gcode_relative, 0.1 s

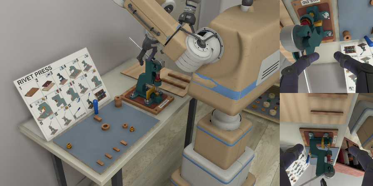R 416 -164 261, -8 45 -89, -99 -17 0, 89, tips 0 -53 146, 0 53 146. L 374 137 266, 34 -4 -94, -2 100 -5, 28, tips 0 23 146, 0 -22 146. Base. Camera -429 935 853, 60 -57 -56, -69 -72 0

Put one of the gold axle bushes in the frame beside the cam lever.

T1 G91 G1 X-0.1 Y-1.8 Z-0.2 A0.0 B0.0 C0.0 S89.8
T2 G91 G1 X4.2 Y27.1 Z-11.7 A-1.2 B-1.5 C-5.0 S28.2
